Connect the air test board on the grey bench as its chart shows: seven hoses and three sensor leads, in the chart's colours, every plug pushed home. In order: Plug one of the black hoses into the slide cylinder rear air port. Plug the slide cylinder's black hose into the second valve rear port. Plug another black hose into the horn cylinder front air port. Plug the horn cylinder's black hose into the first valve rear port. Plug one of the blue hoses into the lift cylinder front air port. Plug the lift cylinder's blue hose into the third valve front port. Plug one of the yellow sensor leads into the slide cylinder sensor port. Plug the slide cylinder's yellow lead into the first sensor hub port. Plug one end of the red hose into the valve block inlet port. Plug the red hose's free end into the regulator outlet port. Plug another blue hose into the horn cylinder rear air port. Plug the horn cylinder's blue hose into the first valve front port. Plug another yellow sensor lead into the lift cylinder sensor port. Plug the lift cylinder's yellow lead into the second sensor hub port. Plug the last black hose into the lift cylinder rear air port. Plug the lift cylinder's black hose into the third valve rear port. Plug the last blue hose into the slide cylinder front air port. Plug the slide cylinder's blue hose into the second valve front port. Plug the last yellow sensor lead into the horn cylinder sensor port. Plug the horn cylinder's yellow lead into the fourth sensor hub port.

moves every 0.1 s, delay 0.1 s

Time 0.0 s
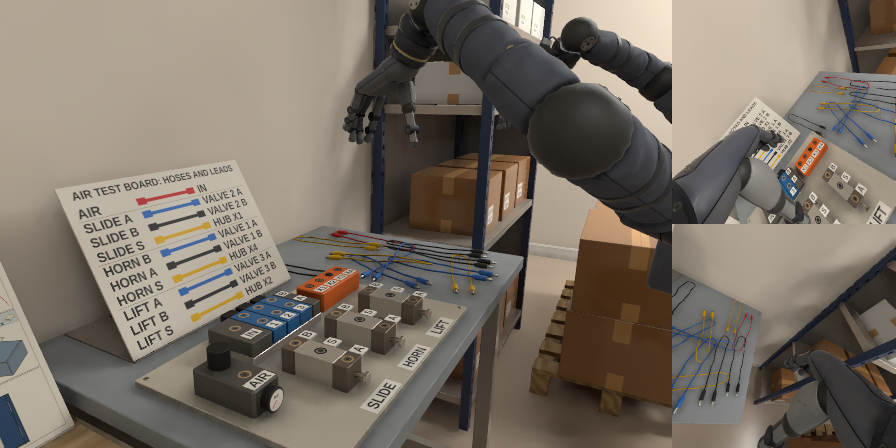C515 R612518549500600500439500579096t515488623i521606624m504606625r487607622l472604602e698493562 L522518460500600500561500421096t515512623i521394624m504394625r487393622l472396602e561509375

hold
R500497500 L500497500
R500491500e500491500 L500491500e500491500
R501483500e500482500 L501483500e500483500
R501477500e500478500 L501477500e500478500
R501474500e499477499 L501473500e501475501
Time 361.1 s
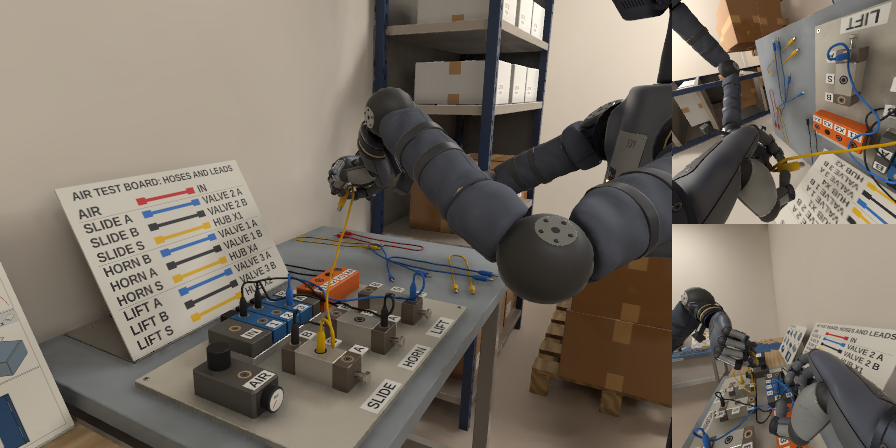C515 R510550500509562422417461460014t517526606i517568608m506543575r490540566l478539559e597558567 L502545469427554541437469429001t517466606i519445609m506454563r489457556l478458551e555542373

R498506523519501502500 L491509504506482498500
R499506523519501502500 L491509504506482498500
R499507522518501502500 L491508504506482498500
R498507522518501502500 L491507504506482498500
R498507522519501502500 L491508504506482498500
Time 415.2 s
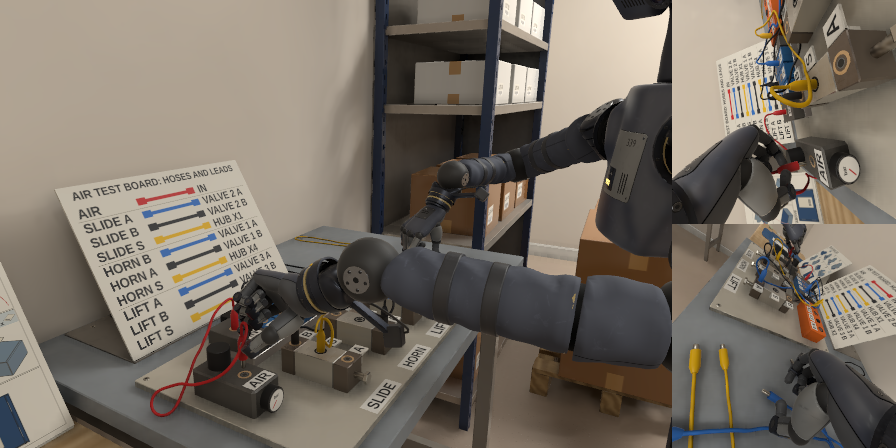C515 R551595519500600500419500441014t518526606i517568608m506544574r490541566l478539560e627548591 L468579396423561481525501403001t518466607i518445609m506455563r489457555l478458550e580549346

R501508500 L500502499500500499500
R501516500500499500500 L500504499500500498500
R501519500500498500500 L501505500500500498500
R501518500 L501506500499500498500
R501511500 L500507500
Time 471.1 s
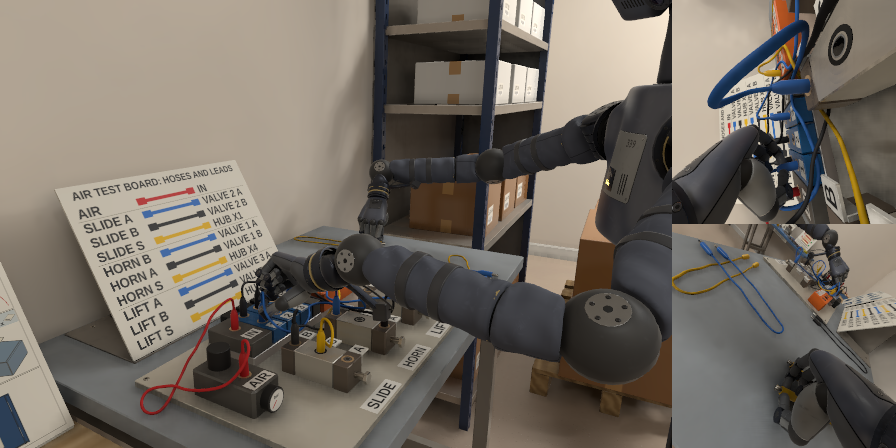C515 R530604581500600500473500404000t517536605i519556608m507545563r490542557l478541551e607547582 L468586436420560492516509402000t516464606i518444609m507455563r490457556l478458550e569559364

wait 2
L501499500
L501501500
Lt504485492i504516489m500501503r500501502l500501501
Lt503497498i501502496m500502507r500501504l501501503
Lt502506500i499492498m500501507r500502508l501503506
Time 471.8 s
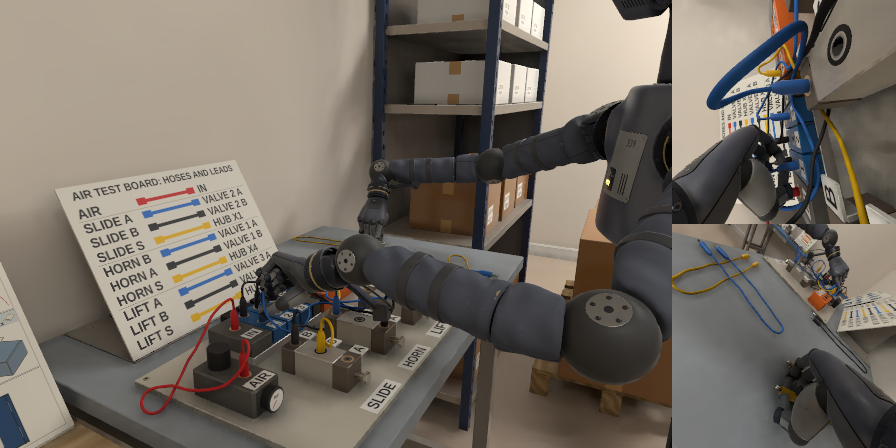C515 R530604581500600500473500404000t517536605i519556608m507545563r490543556l478542551e607547582 L468585436420559492516509402000t516464606i518444609m507456564r490458556l478459551e569560364

Lt502508501i499491499r500501505l501502507
L500501500t501508502i499491500m500500502
Lt500506501i499494500m499500505r500500502
Lt500504500r500501503l500500502
R501499500 L500499500500500499500r500500502
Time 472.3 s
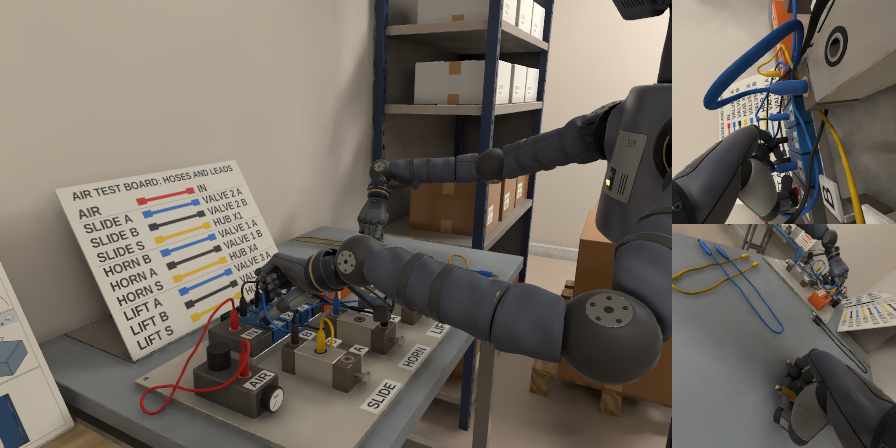C515 R530604581500600500472500404000t517536605i519556608m507545563r490543556l478542551e607547582 L469586436420560492516509402013t518473607i517433607m506457573r490459563l479461558e569560364

R501487500498498502500 L503497501501500495500t500501500m500500501r500500502
R501472500495497504500t504518490i505480485 L507496501501500490500
R502462498492496505500 L509495500501500487500t500499500i500501501
R503461492490494507500e507491507 L510494500502500486500
R505468484489493508500e510497507 L510492502502500485500i500502500
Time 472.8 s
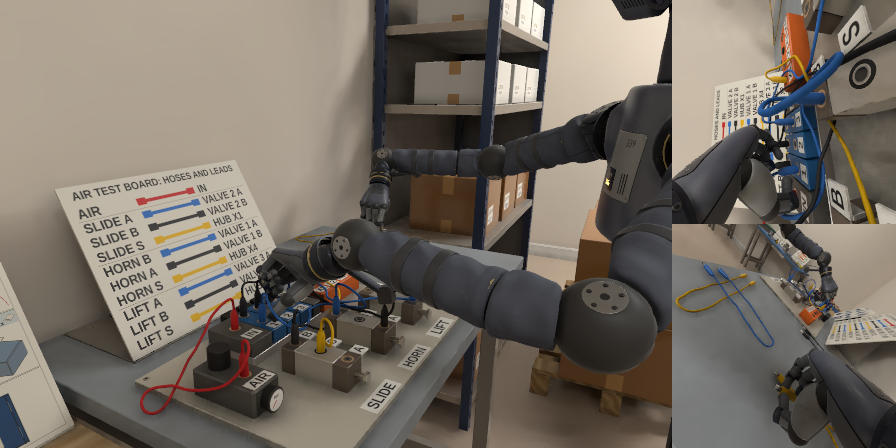C515 R531591580494599491478490403000t518536605i519556608m507545563r490543556l478542551e609545584 L472585436430572493517507402014t518473607i517432608m506457574r490460566l479461560e567556363

R507477477487492508500e512503505 L511488504502500483500t500499500i500502500
R509483473486492509500 L514478507502501482500
R509486471486492509500 L516470510502503483500t500500499i500500499
R509487471487492509500 L517473512504507487500i500499500
R508487470487492509500 L518481511507512492500t500501500
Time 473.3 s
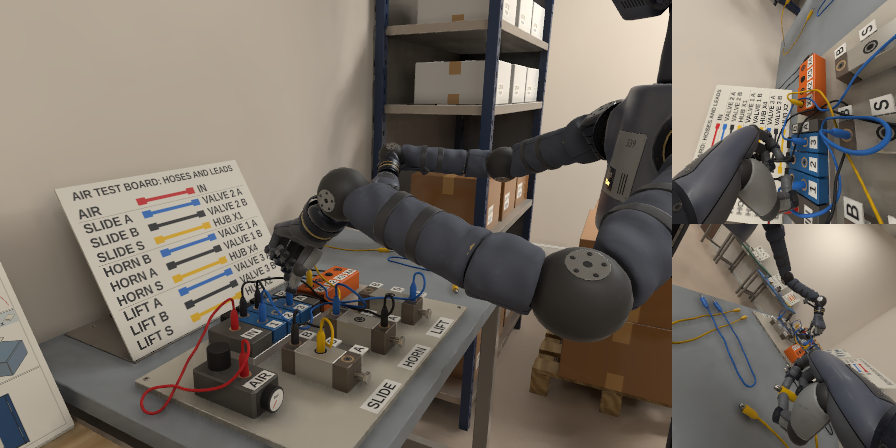C515 R534579565480592466496464407000t518536605i519556608m507545563r490543556l478542551e616547587 L480574440455589498516506401012t518472606i517434608m506457574r490460566l479461560e562549366

R508488469486491509500 L518488510508516496500
R508488469486491509500 L517490509508517497500
R508488470487492509500 L516491510508516497500
R508488471487492509500e504511496 L517491510508516498500
R508488471486492509500e502511495 L517492510509517498500
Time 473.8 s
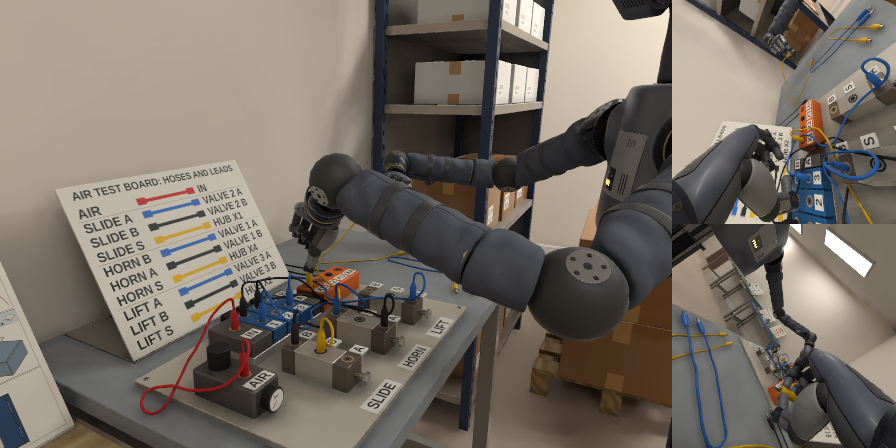C515 R538572547472576441519444419000t518536605i519556608m507545563r490543556l478542551e620554586 L491568447466591524487520403013t518473606i517433608m506457574r490460566l479461560e561549367

R508488470486492509500 L516492509509517498500
R507488469486492509500 L516492510508516498500
R507488469487492509500 L516492510508516498500
R508488469487491509500 L516492510508517498500
R507488470486491509500 L516491511508517498500
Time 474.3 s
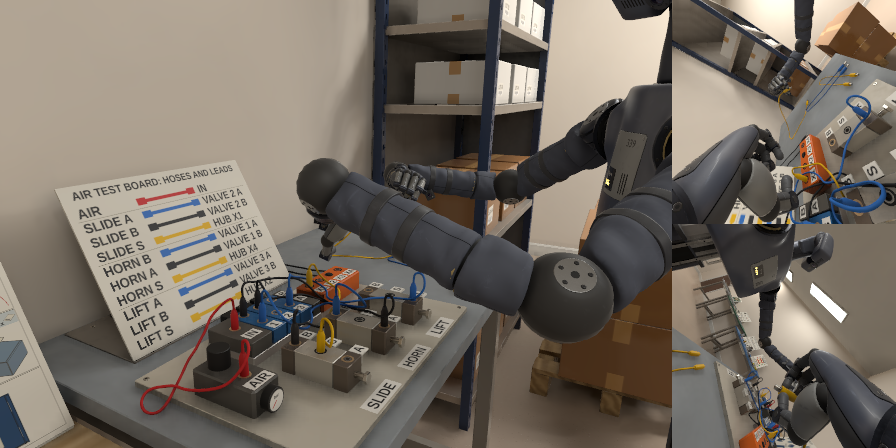C515 R542564529472553420541431440000t518536605i519556608m507545563r490543556l478542551e620561581 L500563453480586547459536416013t518473606i517433608m506457574r490460566l479461560e560552371

R507488470486492509500e493514486 L516491511508516498500
R507488469487492509500 L516492511508516497500
R507488469487492509500 L518492512508517498500
R507488469487492509500 L519493513508517498500
R507489469487492509500t502518491i505480484 L520493514508516498500
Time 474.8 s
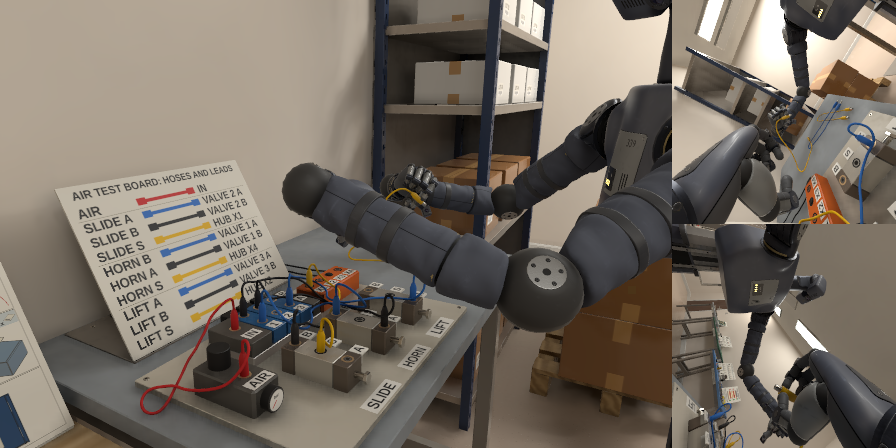C515 R546556512479526406561429466000t518536605i519556608m507545563r490543556l478542551e615570572 L511558460501577563437549440013t518473606i517433608m506457574r490460566l479461560e557553379

R506489469487492509500e487512478 L522493516508516498500
R505490473489493508500 L523493517508517498500
R505492479491495506500 L524494518508517498500
R503496489495497504500 L524494519508517498500e496501521
L524494519508517498500
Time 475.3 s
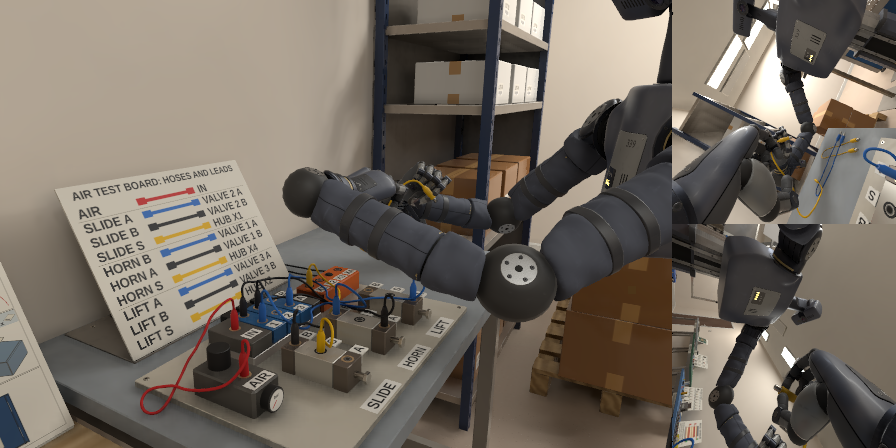C515 R550550497488504401574434489000t518535606i519555608m507545563r490543556l478542551e609576561 L524554469525566570425559471013t518473606i517433608m506457574r490460566l479461560e555556391

L524493519508516498500
L524493520508516498500
L525494523507516498500e498499528
L523495527507515498500e496493527
L516497531504509499500e496491526
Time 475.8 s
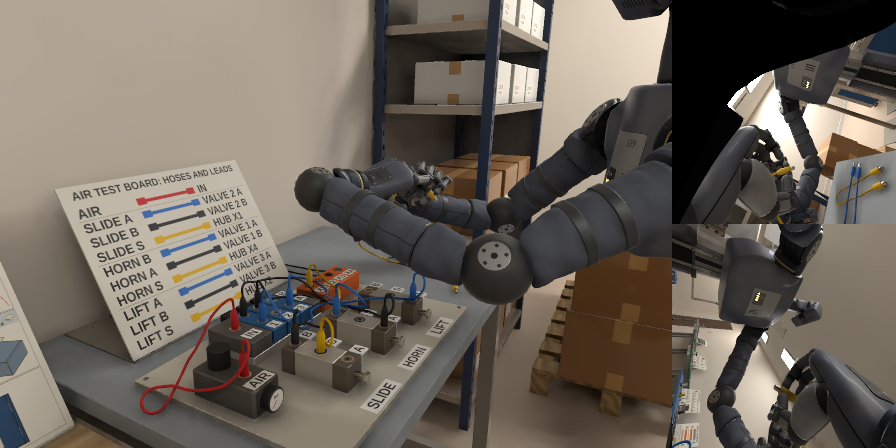C515 R550550497489504401575434489000t518535606i519555608m507545563r490543556l478542551e609576560 L539550481549554568423564504013t518473606i517433608m506457574r490460566l479461560e554556404

L509498531501503500500e498494524
L504499519501501500500e499497515
L501500506
R500499499
hold
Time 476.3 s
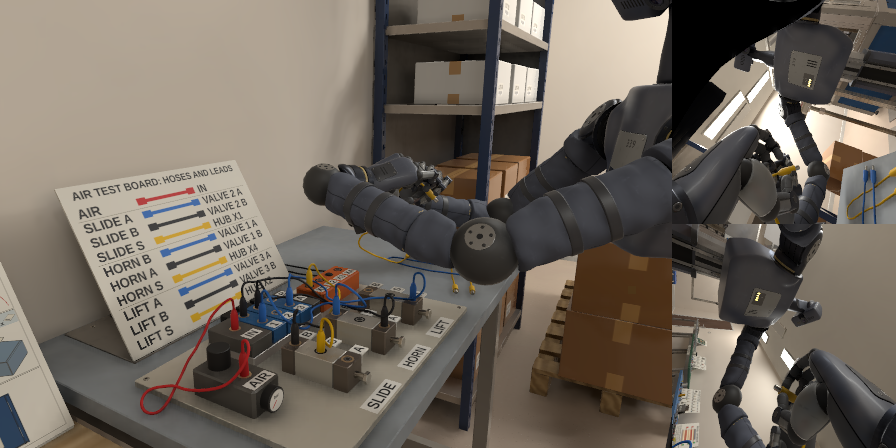C515 R550550497489504401575434489000t518535606i519555608m507545563r490543556l478542551e609576560 L542549491554552566424564511013t518473606i517433608m506457574r490460566l479461560e553553414

hold
hold
R501500501
R502500501
hold
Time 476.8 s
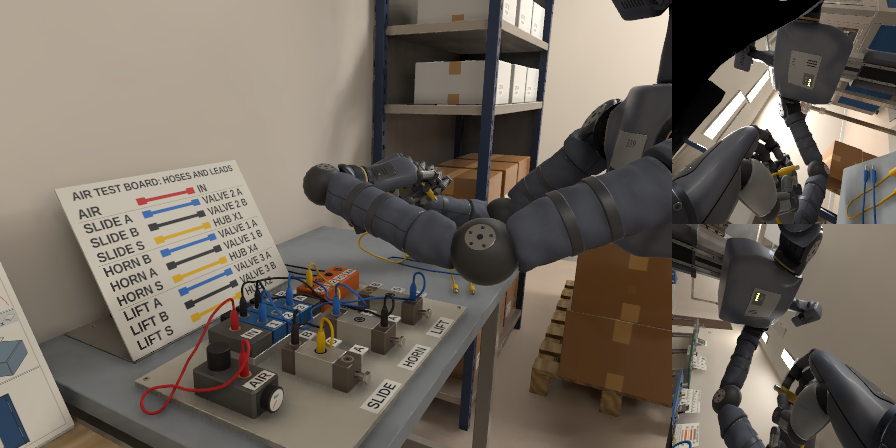C515 R550550497489504401575434489000t518535606i519555608m507545563r490543556l478542551e609576560 L542549491554552566424564511013t518473606i517433608m506457574r490460566l479461560e553553414

hold
L501500501
L507499506499500500500
L514498513498501500500
L516498518498501500500
L513498521499501500500
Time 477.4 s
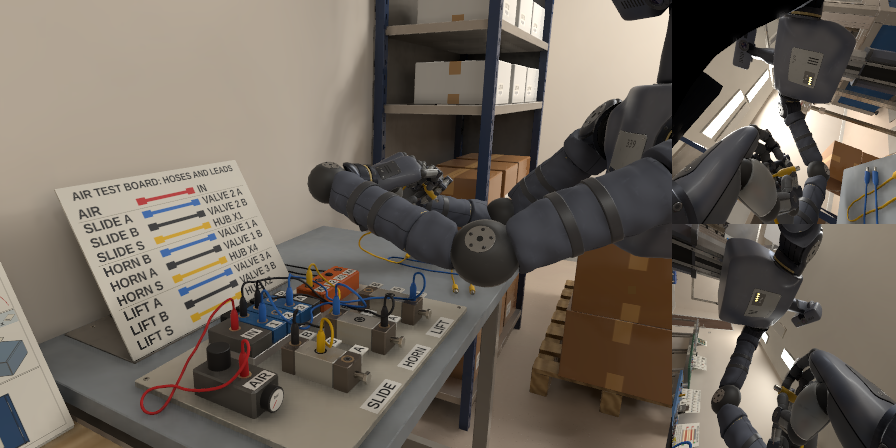C515 R550550497489504401575434489000t518535606i519555608m507545563r490543556l478542551e609576560 L545549494554553565424564511013t518473606i517433608m506457574r490460566l479461560e553554415

L508499519
L504500515
L502500508
hold
hold
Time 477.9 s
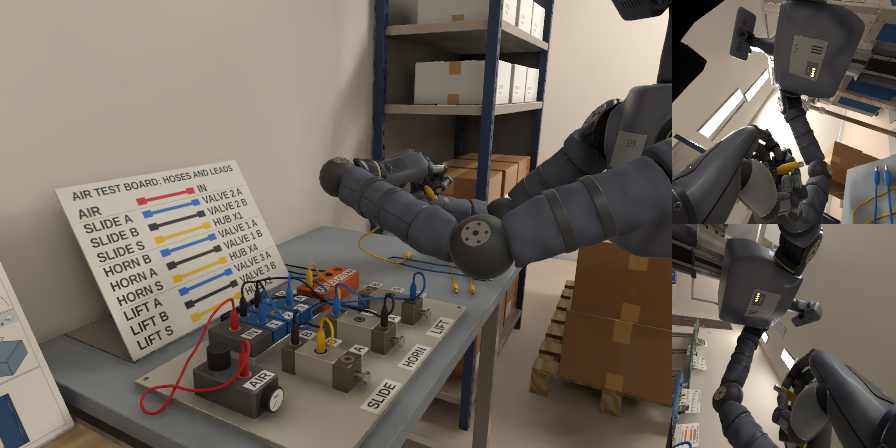C515 R550550498489504401575434489000t518535606i519555608m507545563r490543556l478542551e609576560 L550548502555554564424565511013t518473606i517433608m506457574r490460566l479461560e554554421

hold
hold
hold
L500500500
hold
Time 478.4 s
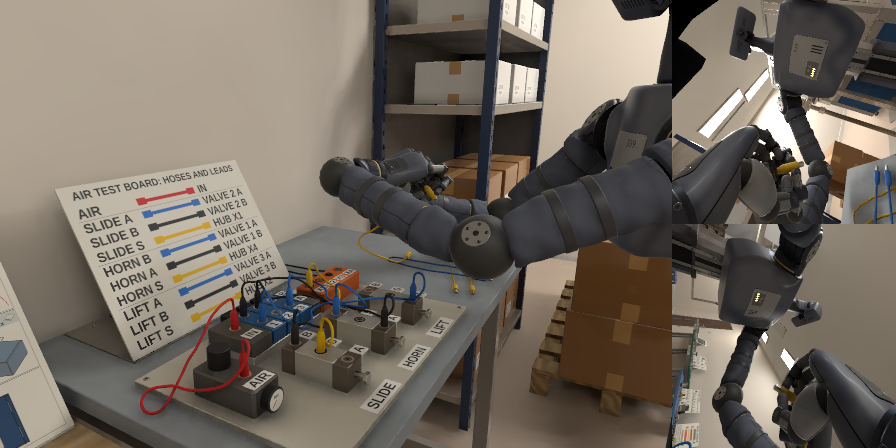C515 R550550498489504401575434489000t518535606i519555608m507545563r490543556l478542551e609576560 L550548502555554564424564511013t518473606i517433608m506457574r490460566l479461560e554554421

hold
L500500500499500500500
hold
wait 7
Rt501518491i505480483
hold
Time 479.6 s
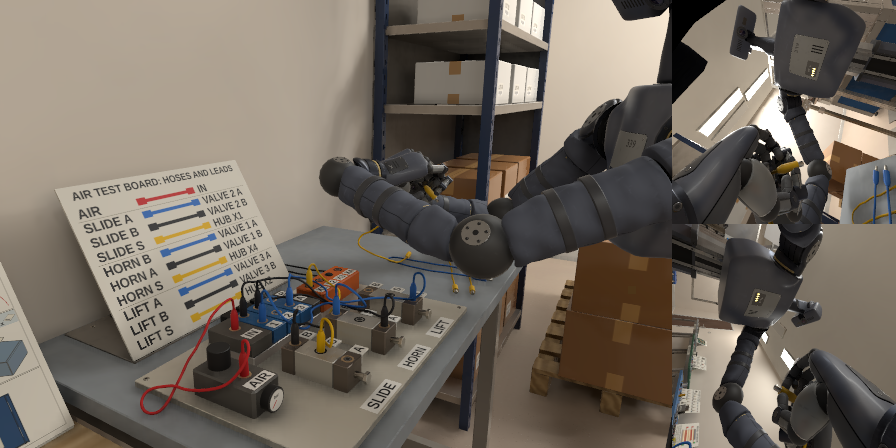C515 R550550498489504401575434489000t518535606i519555608m507545563r490543556l478542551e609576560 L550548502555554564424565510013t518473606i517433608m506457574r490460566l479461560e554554421

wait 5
Lm500499500
hold
hold
hold
Li500501500
hold
Lm500501500
hold
hold
hold
hold
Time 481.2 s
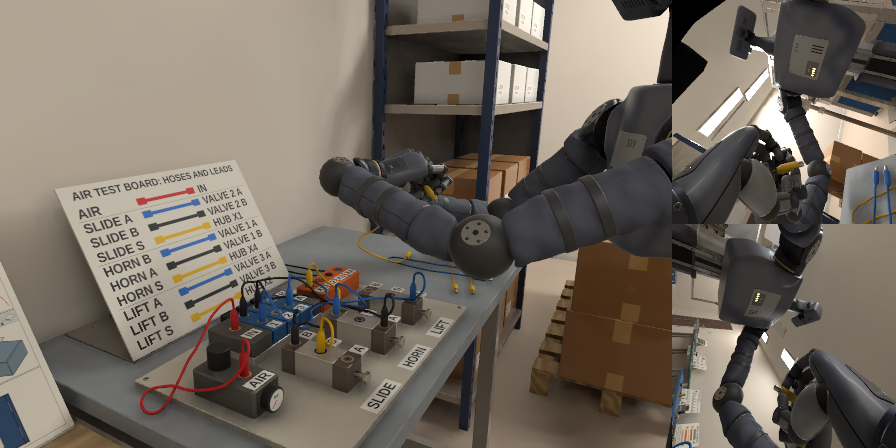C515 R550550498489504401575434489000t518535606i519555608m507545563r490543556l478542551e609576560 L550548502555554564424565510013t518473607i517434608m506457574r490460566l479461560e554554421

Lm500499500
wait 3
Lt500499500i500501500
Lt500495500i501505500
hold
Lt500496500i501505500
Lt500498500i500505500
Li500505500
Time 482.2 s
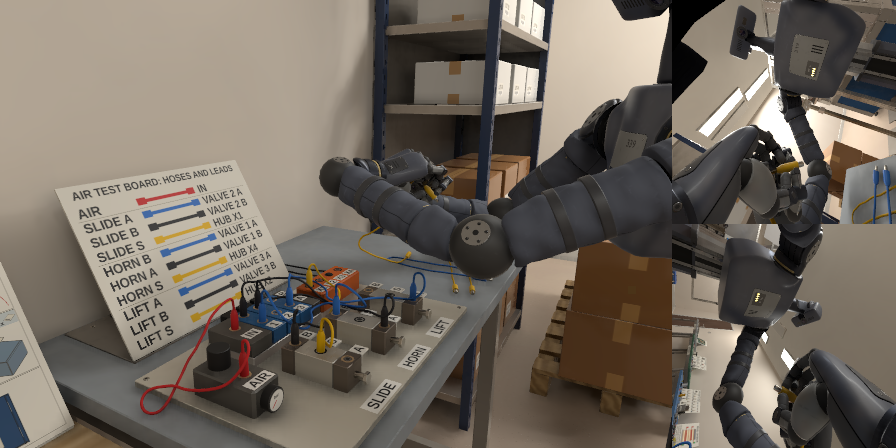C515 R550550498489504401575434489000t518535606i519555608m507545563r490543556l478542551e609576560 L550548502555554564424565510007t518469607i518438608m506456574r490460566l479461560e554554421

Lt500498500i500505500
Lt500497500i501506500
Lt500499499i500501499
Lt501492495i502509494m500500499r500500499l500500499
Lt502483490i504516488m500500497r500500497l501500497
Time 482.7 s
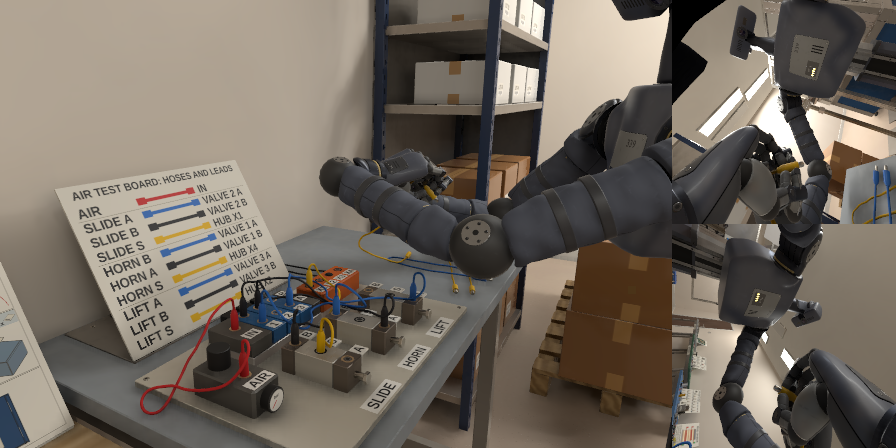C515 R550550498489504401575434489000t518535606i519555608m507545563r490543556l478542551e609576560 L550548502555554564424565510002t518467607i519443609m506456574r490460566l479461560e554554421

Lt503478487i505521485
Rt501517492i505481485 Lm500500497r500500497
Rt500508497i502490493 Li505520486m500500497r500500497l501500497
Rt500500499i500500501 Li505521485m500500497
Rt500499499i499502500 Lm500500497r500500497
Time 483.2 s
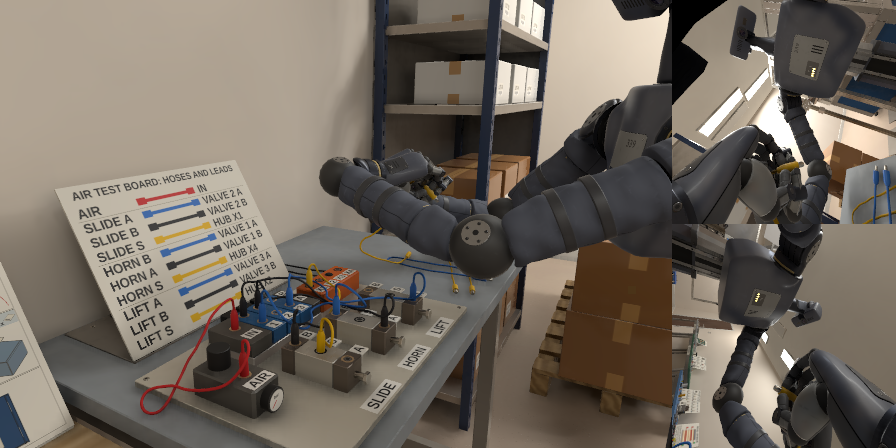C515 R550550498489504401575434489000t518535606i519555608m507545563r490543556l478542551e609576560 L550548502555554564424565510000t518465606i518444609m506456570r490460562l479461556e554554421

Rt500498499i498503500 Lm500500497r500500497l500500498
Rt500496499i499504499
Rt499493501i499509500m500499503r500499502l500499502 Lt502483490i504518488m500500497r500499497l500499498
Rt499494501m500499506r500499504l500499503 Lt501487493i503514491m500500497l500499498
Rt499499500i499505500r501497505l501498506 Li503513491
